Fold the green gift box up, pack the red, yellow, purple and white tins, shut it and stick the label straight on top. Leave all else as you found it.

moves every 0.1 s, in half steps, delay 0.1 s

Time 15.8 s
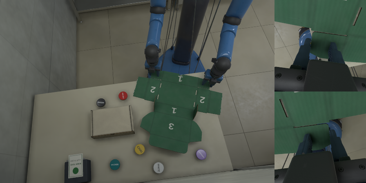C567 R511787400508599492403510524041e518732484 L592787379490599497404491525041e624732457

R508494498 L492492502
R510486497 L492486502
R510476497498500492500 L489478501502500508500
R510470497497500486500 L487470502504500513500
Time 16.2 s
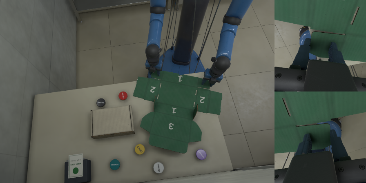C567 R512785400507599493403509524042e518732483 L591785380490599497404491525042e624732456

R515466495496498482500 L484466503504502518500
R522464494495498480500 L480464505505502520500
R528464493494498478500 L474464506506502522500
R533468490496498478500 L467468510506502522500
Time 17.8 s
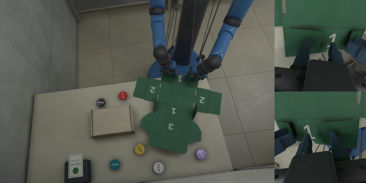C567 R539781393536592483410539520040e517732482 L563781386461592503411461525040e625732454

R453480514462506541500 L547480491449492483500
R461496508450508538500 L539496490439492490500
R462508501445510538500 L534508483435490494500
R462512496446512535500 L529514477435488494500
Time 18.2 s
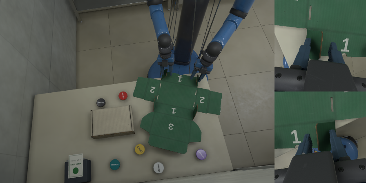C567 R529778395506589454403516518040e513729498 L573778384472589463406484530040e635729468

R467514492451512531500 L524514477440488496500
R472514489456512528500 L520514477448488499500
R482510491466510521460 L514512482460490500460
R493504495480504510500 L505506493478496500500
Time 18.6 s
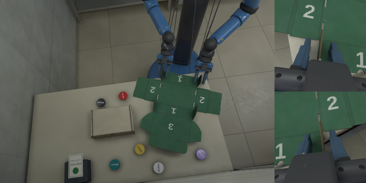C567 R523781393483566427403501524040e503725508 L578781379480566428403498525040e649725473

hold
L500500500
hold
L500500500
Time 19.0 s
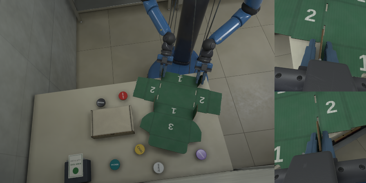C567 R522781393481561423403500525007e501724508 L579782379480561424403500525015e651724471

hold
R496502502
hold
hold
R495500498517500498500 L505500496514498493500
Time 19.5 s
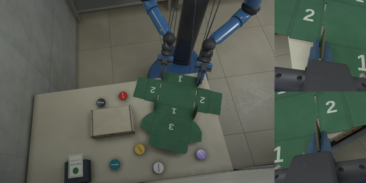C567 R522781393481561423403501525006e501724508 L578781379480561424403499525006e651724471

R495498494533502495500 L503498492532498489500
R496498491547502491500 L501496488545500487500
R495500489555500489500 L498498487553500485500
R495500489555500489500 L496500487554500483500
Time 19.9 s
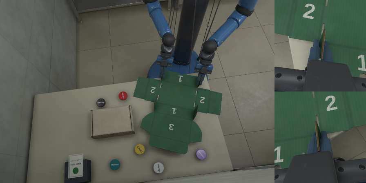C567 R522781391486580441403501525006e507727504 L578781377484580442403499524006e643727470

R497502488552500488500 L496500487552500483500
R497504488551500486500 L498502487551500486500
R497506488549500487500 L498504487549498487500
R497506488550500489500 L498506487549500487500
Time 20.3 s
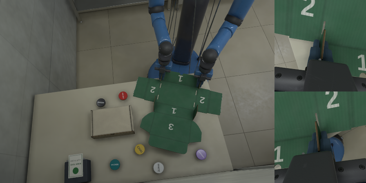C567 R521780388494597476403501525006e515732484 L577780374494597476403500525006e627732456

R497508488549498487500 L497508488549500487500
R497510488548500488500 L497510490547500486500
R497510490544500490500 L497510490543500488500
R497508495528500493500 L499508494528500493500
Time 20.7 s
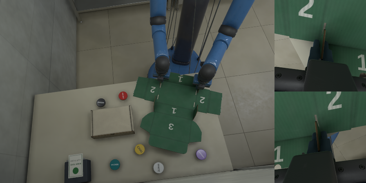C567 R521781386503599512403500525006e517731461 L576781372503599512403500525006e614731436

R500506500504500498500 L502506499504500498500
R502504508470500508500 L504504507470500508500
R503502514447500515500 L504502513446500513500
R503502516443500515500 L506502517443500515500
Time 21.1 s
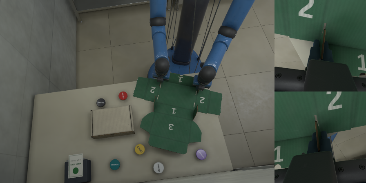C567 R521780386501600505403500525006e517731459 L576780372501600505403500525006e614731434

R503504516452498512540 L505504515452500512540
R503504510462498509540 L503504510464500509540
R501506506472500507540 L503504505472500507540
R500506504478500506540 L502506504478500504540
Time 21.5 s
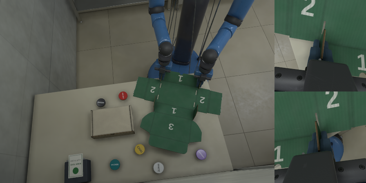C567 R522780389493595471403500525007e515732483 L577780375492595471403500524006e626732455

R500500496484498503537 L498502496486500503538
R489490454501498497500 L489492454503502501500
R473486413518500491500 L483486410520502499500
R448488407524500490500 L502486394526500498500
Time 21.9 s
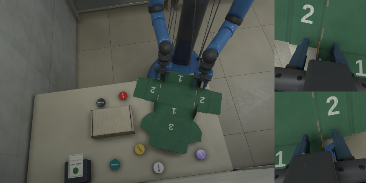C567 R520779383493594466403501524050e515732485 L576779369490594466403499525050e627732457

R426492431526498490500 L531492405527500496500
R407498479526500490500 L571498436527500496500
R392506521524500490500 L604504467528500498500
R392524544524498490500 L614524487525502497500
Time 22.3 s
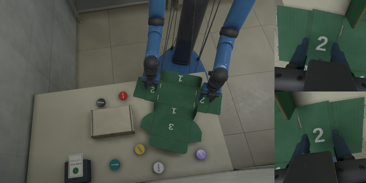C567 R502779372501599486403504525050e515731460 L587779350493599488403496525050e616731435

R405540542522500491500 L603540492523502498500
R443532524513500496500 L562532494514500497500
L520512495
L502502499501500497500
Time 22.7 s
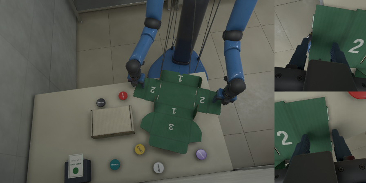C567 R485785379507600498403507524050e509730455 L604785348493600502403493525050e619730427

L499500503
hold
hold
R500500500
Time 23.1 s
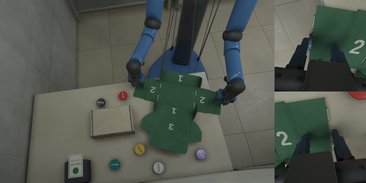C567 R485785379506600498403506524050e509730455 L604785348494600502403494525050e618730426

R499506498 L499506498
R501518497 L496516497
R505518497 L493518499
R512508497 L487508502
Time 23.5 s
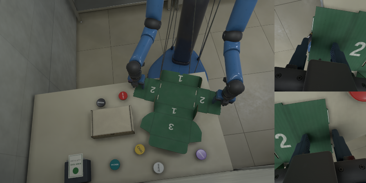C567 R485787378506600498403506525050e509730455 L604787348494600502403494525050e618730426

R512498497 L488498503
R508492498 L493490504
R510480497 L492480502
R514470497 L488472503500500504500
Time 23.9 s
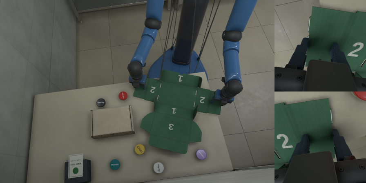C567 R487786378505600498403505525052e510730454 L602786348495600502403495524051e618730426

R518464496499500494500 L482464504501500506500
R526460494497500490500 L475460508503500510500
R534458492497500488500 L467458510503502512500
R544460490497498486500 L457460512503502512500
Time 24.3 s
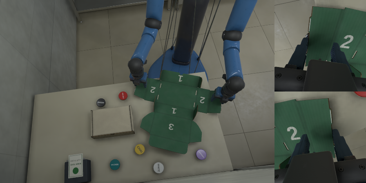C567 R490777377507600497404508525052e510730454 L600777349492600502403492524052e618730426

R524478495 L477478507503500510500
R482506504500500496500 L518504496503500505500
R461530510500500500500 L541530489500500500500
R462548509500500504500 L538550491498500496500
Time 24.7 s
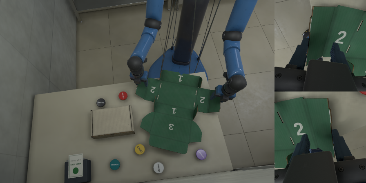C567 R490775377511599497404512525050e510730453 L599775349489599503404488524050e618729425

R477554507501500506500 L525556497499500494500
R491546504501500502500 L511546499499500498500
R503530501497500499500 L498530501496500502500
R512512497491500500500 L488512503491500504500
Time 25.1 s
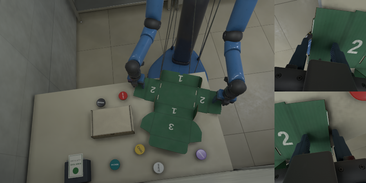C567 R486786378509600498404510525050e509730454 L604786348491600502403491524050e619730426

R518490496487500500500 L482488504488500508500
R519466497483500497500 L481466507489500510500
R525454497485498496500 L475456508487502511500
R532454493485498496500 L468456511487502511500
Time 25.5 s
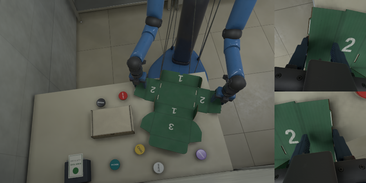C567 R489782377510599487404513524051e511731459 L600782349486599494404487525051e619731431

R538460491486500498489 L463460511488500508490
R539466490487500500500 L461466510489500505500
R530478494491498500500 L469476509491500504500
R516490497496500500500 L485490505
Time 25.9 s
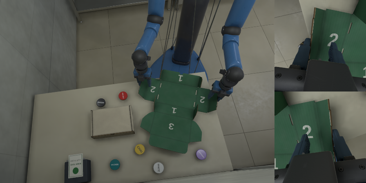C567 R497773376510597477404515522051e513732464 L593773351481597485405486527041e619732437

hold
L497500499501502502500
R500500500500498500460 L497500499501502502460
hold
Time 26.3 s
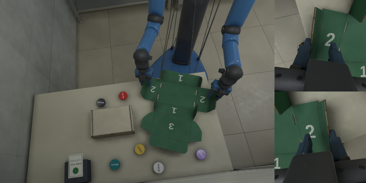C567 R498773375510597476404515522033e514732465 L592773351480597484405485527034e619732438

hold
hold
L496500502
hold
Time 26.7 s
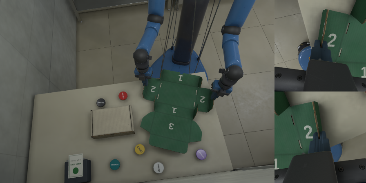C567 R496772376508597476404513523003e514732465 L593772351482597483404486526003e619732437

hold
hold
R517506494508498525500 L483506502494500474500
R522508491516502555500 L475508503485498443500
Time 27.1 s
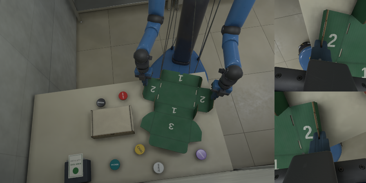C567 R497773375504597478403509524002e514732465 L593773351486597483404491525002e619732437

R528504489516500565500 L470504503484500435500
R528498489516500559500 L470498503484500441500
R524474490507500532500 L475476503490500467500
R522452494501500502500 L480454505499500498500
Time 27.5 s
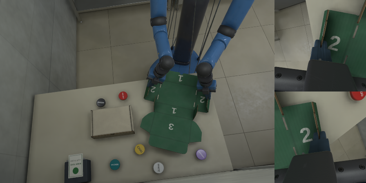C567 R502773374457590490411461523002e518731459 L587773352532590470411540523002e613731435

R526444494497500486500 L473444509505500515500
R536444491495500480500 L465444510505500520500
R542454491493500477500 L459454511506500522500
R541468489496500478500 L458466509506500522500
